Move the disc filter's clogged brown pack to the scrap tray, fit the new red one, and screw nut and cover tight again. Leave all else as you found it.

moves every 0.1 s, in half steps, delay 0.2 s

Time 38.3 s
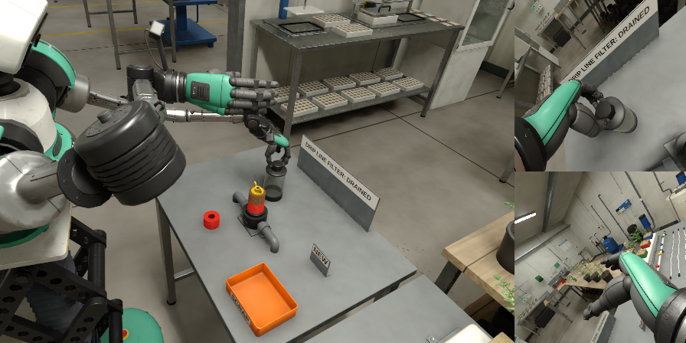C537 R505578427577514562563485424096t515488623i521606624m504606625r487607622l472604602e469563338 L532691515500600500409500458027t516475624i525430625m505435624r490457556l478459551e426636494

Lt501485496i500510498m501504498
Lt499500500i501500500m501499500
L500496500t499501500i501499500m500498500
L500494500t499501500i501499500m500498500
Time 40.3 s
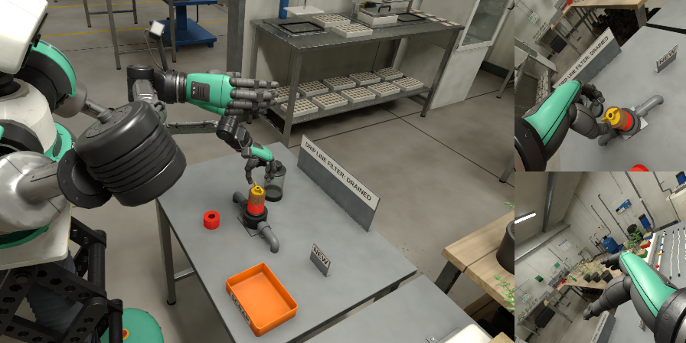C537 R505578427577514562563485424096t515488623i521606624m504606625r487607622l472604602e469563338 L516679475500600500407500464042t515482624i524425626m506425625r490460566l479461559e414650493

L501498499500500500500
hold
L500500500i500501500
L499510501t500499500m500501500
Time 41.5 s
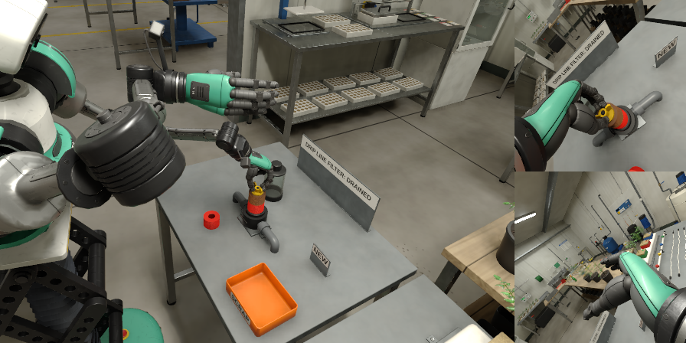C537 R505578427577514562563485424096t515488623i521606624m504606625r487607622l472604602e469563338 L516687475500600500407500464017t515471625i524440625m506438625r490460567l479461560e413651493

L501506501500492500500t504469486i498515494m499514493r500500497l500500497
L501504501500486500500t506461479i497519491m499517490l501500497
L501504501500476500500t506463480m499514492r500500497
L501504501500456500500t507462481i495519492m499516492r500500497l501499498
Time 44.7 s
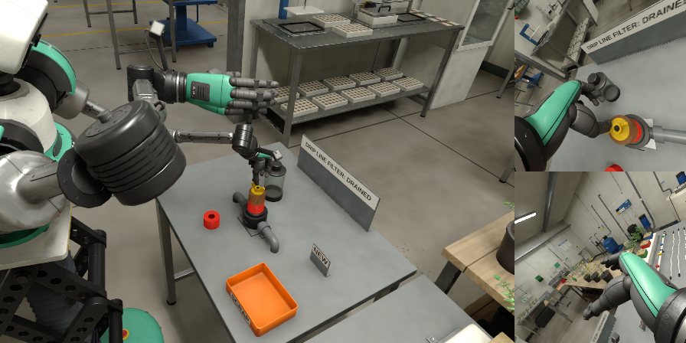C537 R505578428577514562563485424096t515488623i521606624m504606625r487607622l472604602e469563338 L517686485500600500447500415040t517479624i523424625m506424625r490460566l479461560e422648485

L523498458500532500500t498505501
L536498465500530500500t501506501
L543498484499530499500t503504501
L544500499499530499500t506501500
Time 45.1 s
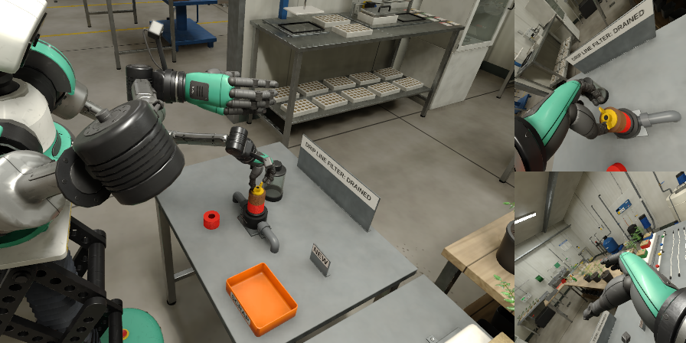C537 R505578427577514562563485424096t515488623i521606624m504606625r487607622l472604602e469563338 L519686477499600500429500430043t510482624i523424625m506424625r490460566l479461560e420649486

L535498516500530497500t506499500
L524498527500530497500t505496500
L505498534500532497500t503494500
L488498531500532500500t501493499
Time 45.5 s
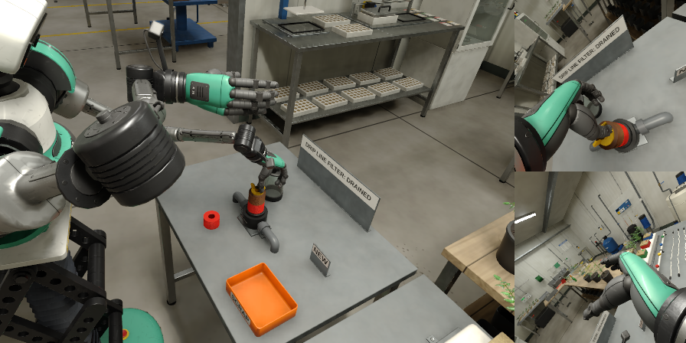C537 R505578427577514562563485424096t515488623i521606624m504606625r487607622l472604602e469563338 L527686477500600500414500448050t515489625i523424625m506424625r490460566l479461560e423646485

L474500522500530500500t499493499
L464500509500530500500t496495499
L462502489500532500500t495499500
L467502474500532500500t494502501
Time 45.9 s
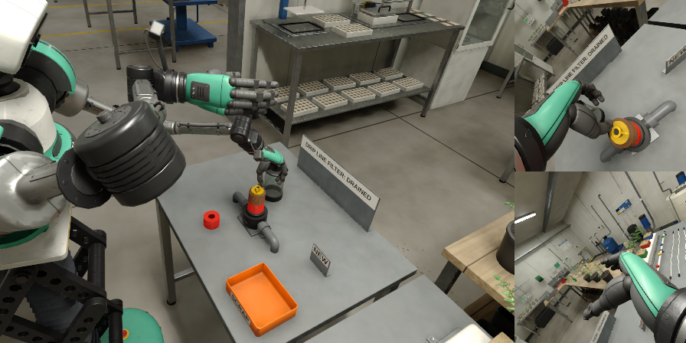C537 R505578427577514562563485424096t515488623i521606624m504606625r487607622l472604602e469563338 L524686482500600500405500470041t520480624i523424625m506424625r490460566l479461560e419646492

L477502461500532500500t496505501
L492502452500532500500t499508501
L511502454499532501500t503507501
L528500459499530501500t505505501
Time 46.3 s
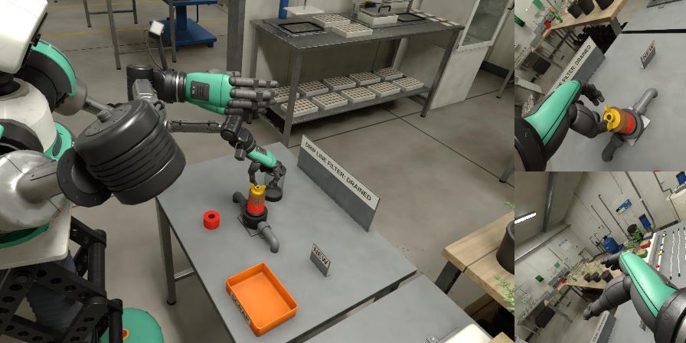C537 R505578428577514562563485424096t515488623i521606624m504606625r487607622l472604602e469563338 L519685476500600501400500493040t510478624i523424625m506424625r490460566l479461560e413648496

L536498474499530499500t507502501
L537498492499530499500
L530498510499532499500t505495500
L521498524500532497500t502493500
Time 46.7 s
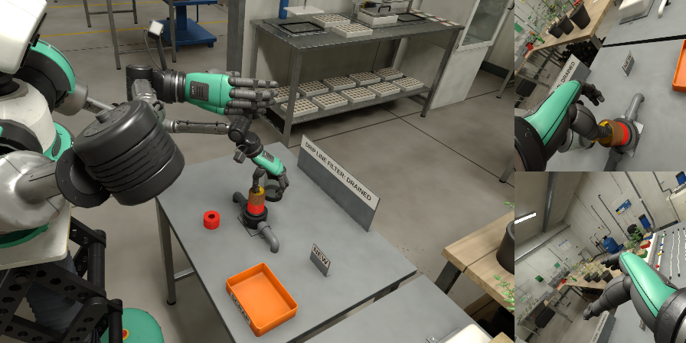C537 R505578427577514562563485424096t515488623i521606624m504606625r487607622l472604602e469563338 L524686469499600500401499517050t515489625i523424625m506424625r490460566l479461560e419645494

L502500531500530497500t499492499
L487500532500530500500t496493499
L470500523500532500500
L459500512500532500500t494500500
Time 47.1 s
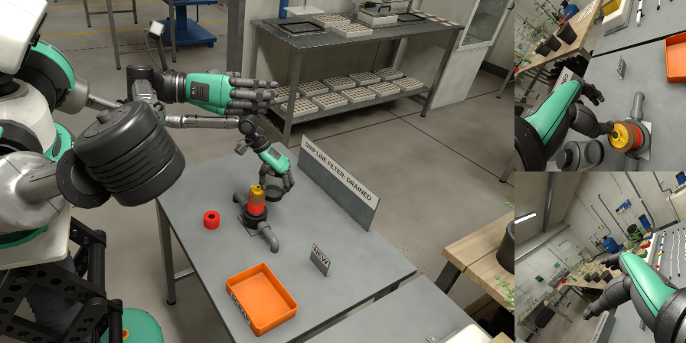C537 R505578427577514562563485424096t515488623i521606624m504606625r487607622l472604602e469563338 L527686473500600500408500539043t521482624i523424625m506424625r490460566l479461560e423641493

L455502496500532500500t495503500
L457504478500532500500t498507501
L468504464501532501500t501508501
L481504454500532503500t505507502
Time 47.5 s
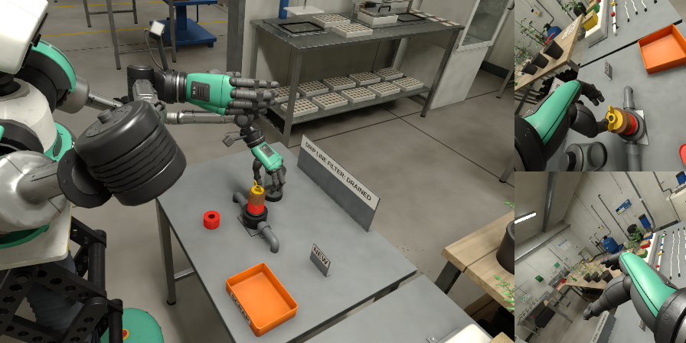C537 R505578427577514562563485424096t515488623i521606624m504606625r487607622l472604602e469563338 L520685474501600500420501559037t511476623i523424625m506424625r490460566l479461560e419641497

L499502453499530501500t507503501
L516502459499530501500t508499501
L529500475500522500500t506495500
L537498492500510500500t503493500
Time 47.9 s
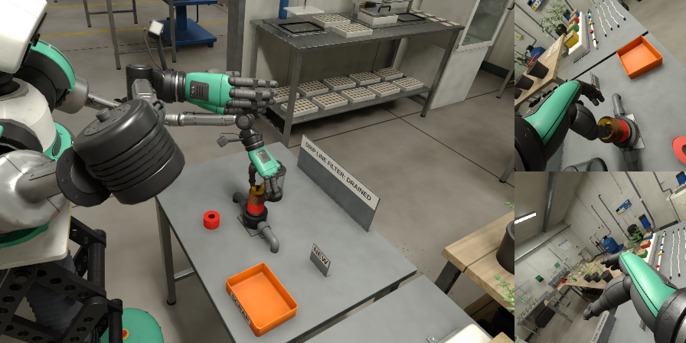C537 R505578428577514562563485424096t515488623i521606624m504606625r487607622l472604602e469563338 L517686467500600500435500576051t513490625i523424625m506424625r490460566l479461560e421641496

L532500513t500491499
L525500529t497492499
L509500538t495494499
L492498538t494498500
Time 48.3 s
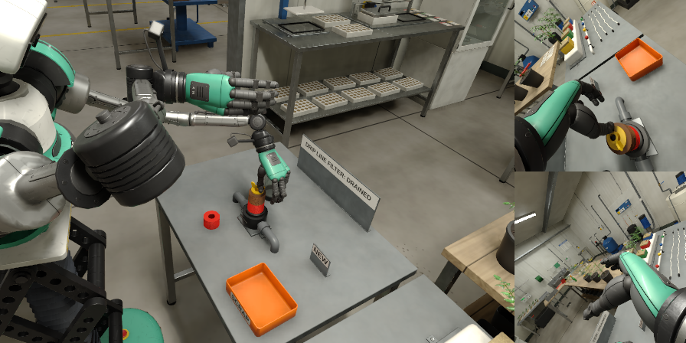C537 R505578427577514562563485424096t515488623i521606624m504606625r487607622l472604602e469563338 L524686466499600500441500581044t521483624i523424625m506424625r490460566l479461560e429636489

L477500534t494501500
L464502521
L460502505t497506501
L461502488t500507501
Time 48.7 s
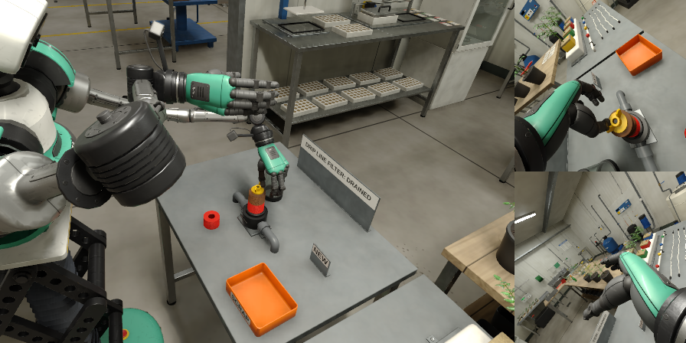C537 R505578427577514562563485424096t515488623i521606624m504606625r487607622l472604602e469563338 L522685473500600500441500581037t515476624i523424625m506424625r490460566l479461560e429635491

L472500471t503507501
L488500462t504504500e490508504
L505498459t506502500
L520498464t506498500
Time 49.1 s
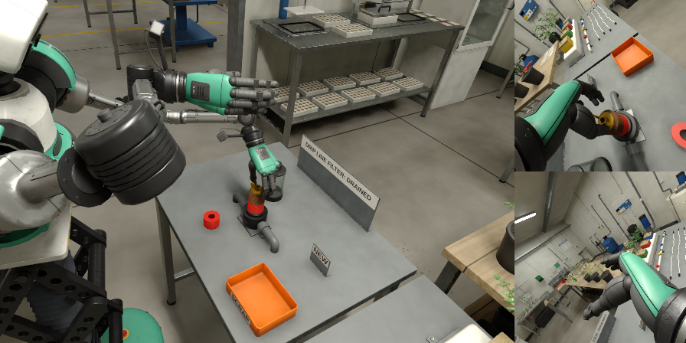C537 R505578428577514562563485424096t515488623i521606624m504606625r487607622l472604602e469563338 L516685470500600500441500581046t510485624i523424625m506424625r490460566l479461560e422640496

L533498477t506495500
L540498492t503493500
L535498511t500492500
L528498526t498492500
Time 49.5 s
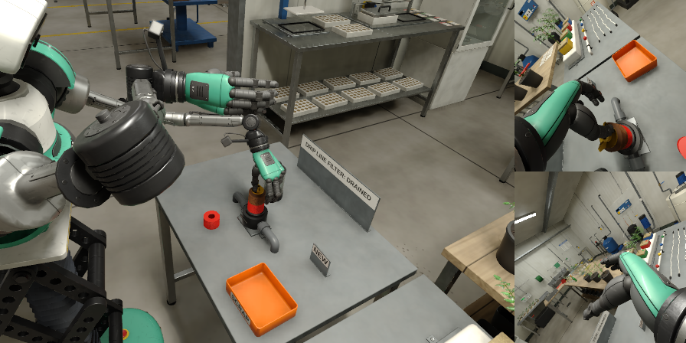C537 R505578427577514562563485424096t515488623i521606624m504606625r487607622l472604602e469563338 L520686464499600500441500581050t519489624i523424625m506424625r490460566l479461560e425639493

L512498536t498498500
L495498538t498500500
L478498532t498502500
L467498521
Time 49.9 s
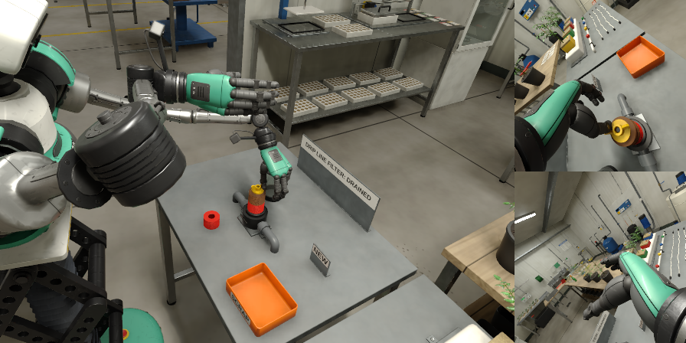C537 R505578427577514562563485424096t515488623i521606624m504606625r487607622l472604602e469563338 L525685470499600500441500581042t517481624i523424625m506424625r490460566l479461560e431634489

L463498505
L463500488
L475500474
L486500466t500499500
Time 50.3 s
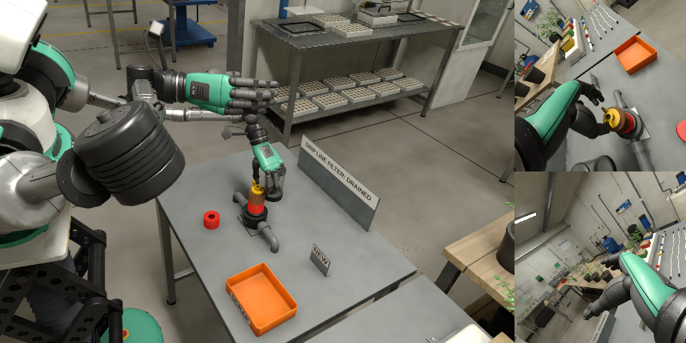C537 R505578427577514562563485424096t515488623i521606624m504606625r487607622l472604602e469563338 L518685473500600500441500581044t515483624i523424625m506424625r490460566l479461560e425637495

L490498479t500496500i500501500m500501500l500500499
L489498503t500499500i501500500m501500500l501500500
L497498525i501501500
L506500538t500494499i500503500m500503500r500500499l500500499
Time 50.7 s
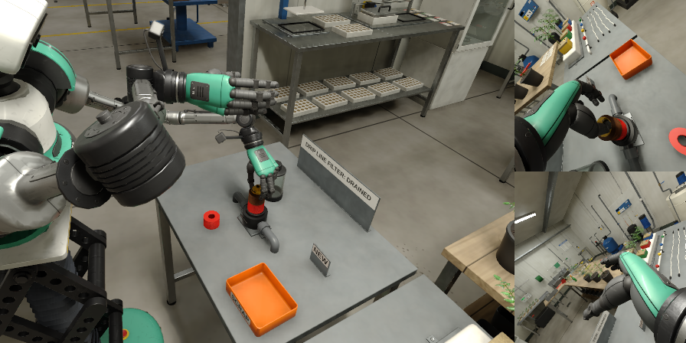C537 R505578427577514562563485424096t515488623i521606624m504606625r487607622l472604602e469563338 L515685468500600500441500581042t515481624i523424625m506425625r490460566l478461559e421641496

L509504533t500497500r501500500l500501500
L507508519t500495500i500505500m500506500
L503508506500498500500t500492500i500509500m500509500r500500501l500500501
L500506500501496499500t500489500i500511500m500512500
